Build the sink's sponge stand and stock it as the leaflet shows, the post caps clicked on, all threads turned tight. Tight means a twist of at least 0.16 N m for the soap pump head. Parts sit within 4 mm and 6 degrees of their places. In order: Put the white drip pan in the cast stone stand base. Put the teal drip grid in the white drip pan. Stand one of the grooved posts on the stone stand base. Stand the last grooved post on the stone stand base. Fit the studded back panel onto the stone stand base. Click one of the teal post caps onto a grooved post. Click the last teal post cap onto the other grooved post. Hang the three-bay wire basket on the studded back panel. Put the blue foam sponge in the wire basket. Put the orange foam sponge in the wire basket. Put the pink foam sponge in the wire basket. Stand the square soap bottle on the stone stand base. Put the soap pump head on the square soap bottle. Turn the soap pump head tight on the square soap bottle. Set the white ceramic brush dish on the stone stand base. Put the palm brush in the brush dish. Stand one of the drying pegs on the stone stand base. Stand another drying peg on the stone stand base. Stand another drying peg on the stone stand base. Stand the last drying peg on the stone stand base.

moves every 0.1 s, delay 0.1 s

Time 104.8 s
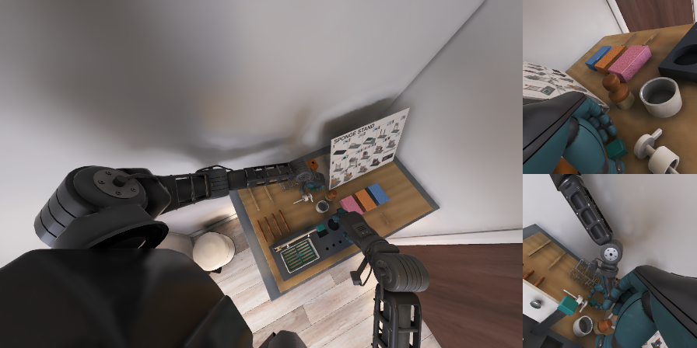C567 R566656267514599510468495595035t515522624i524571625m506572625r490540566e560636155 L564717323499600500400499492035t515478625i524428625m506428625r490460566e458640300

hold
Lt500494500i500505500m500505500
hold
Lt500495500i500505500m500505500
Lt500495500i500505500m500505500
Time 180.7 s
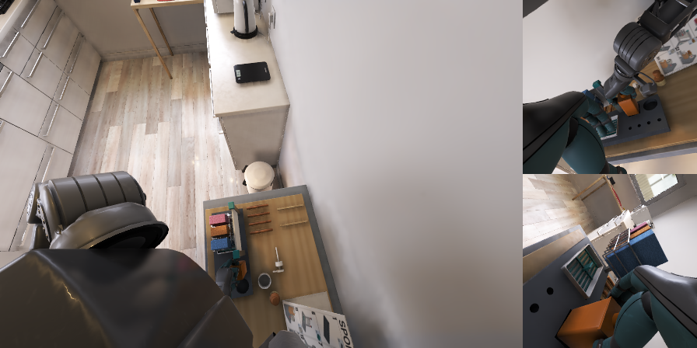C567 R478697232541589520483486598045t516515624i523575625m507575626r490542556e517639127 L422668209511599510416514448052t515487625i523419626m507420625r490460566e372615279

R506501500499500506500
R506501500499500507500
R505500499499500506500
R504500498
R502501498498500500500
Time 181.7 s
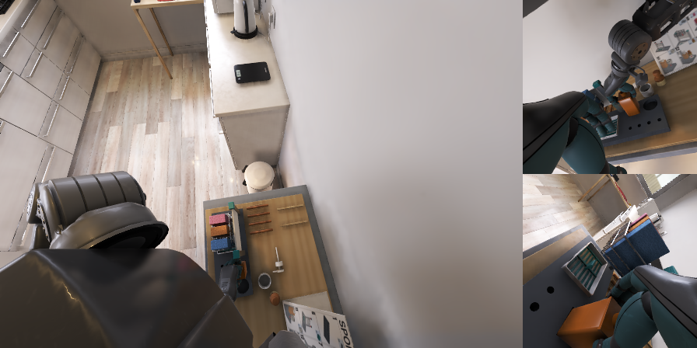C567 R480698232533593513484492598045t516515624i523575625m507575626r490542556e519639128 L422668209511599510416514448052t515487625i523419626m507420625r490460566e372615279

R499502504495500499500
R500504502
R500505501t499512499i500494499r500501500
R500505501
R500505501
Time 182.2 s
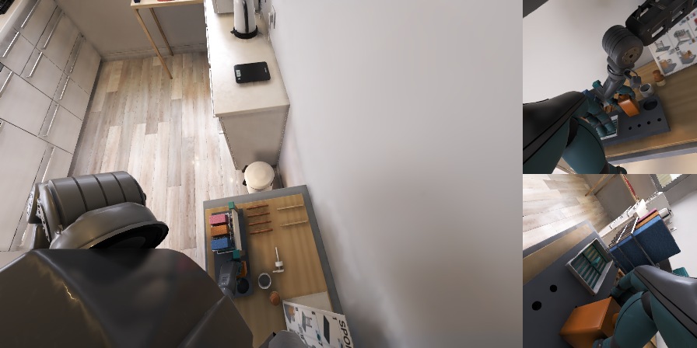C567 R479700234535594507484499599046t515515624i524575625m507575626r490543556e517641131 L422668209511599510416514448052t515487625i523419626m507420625r490460566e372615279

R500505501
R500504501e503501503
hold
hold
Rt502513499
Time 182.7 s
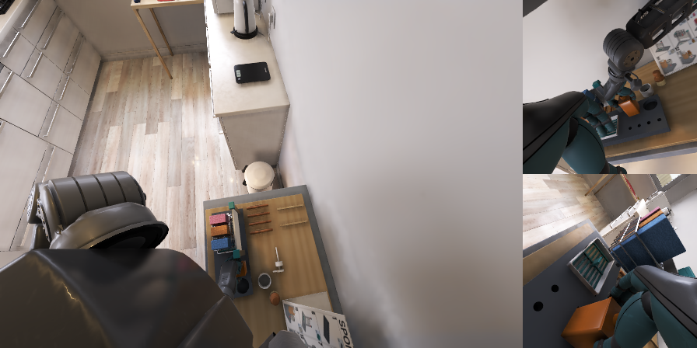C567 R479701234535594507484499599045t514514624i524575625m507575625r490543556e517642132 L422669209511599510416514448052t515487625i523419626m507420625r490460566e372615279

hold
R500500500
hold
hold
hold
R500500500
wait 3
Rt502510499i499496500m499495499
Rt501504500i500498500m500498500
Rt500499500i500501500m500501500
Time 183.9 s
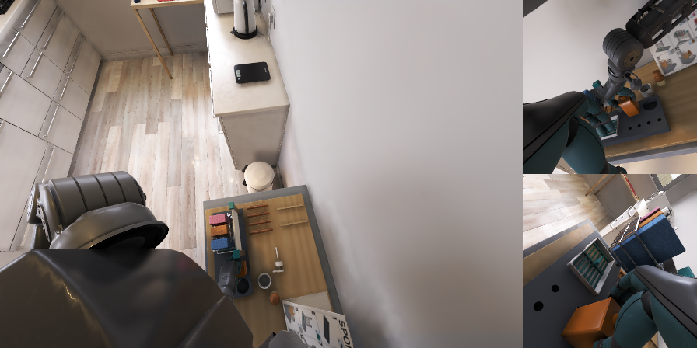C567 R479701234535594506484499599046t515514625i524575625m507575626r490543556e517642132 L422669209511599510416514448052t515487625i523419626m507420625r490460566e372615279

Rt500497500i500503500m500503500
Rt500495500i500505500m500505500
Rt500491500i500510500m500512500r500498504
Rt500495500i500508500m500512499r500499505
Rt500499500m499510499r500499505
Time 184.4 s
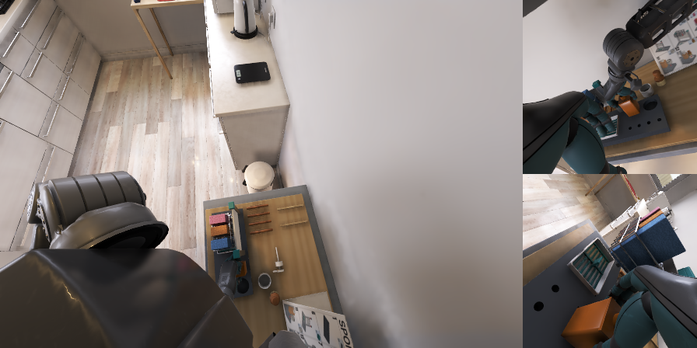C567 R479701234535594507484499599058t515508625i524581626m507582626r490543557e517642132 L422669209511599510416514448052t515487625i523419626m507420625r490460566e372615279

Rr500499505
Rr500499504
Rr500499504
Rm500503500
hold
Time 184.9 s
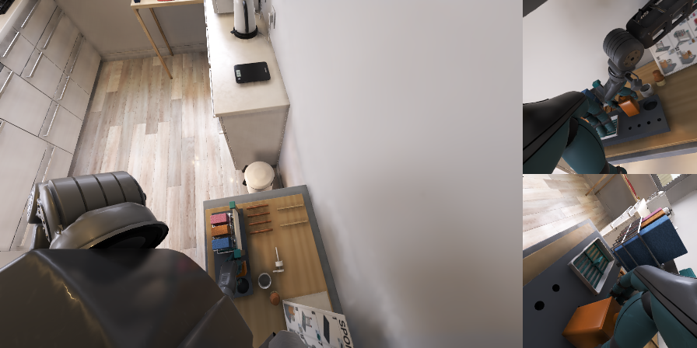C567 R479701234535594506484499599065t515507625i524586625m506588625r490541565e517642132 L422669209511599510416514448052t515487625i523419626m507420625r490460566e372615279

R500498501 L499500502
R498492501 L495497512498500497500
R495484500 L490494523496500493500
R491477500m500499501 L488493528496500493500
R490472499m500497501 L490493525498499494500
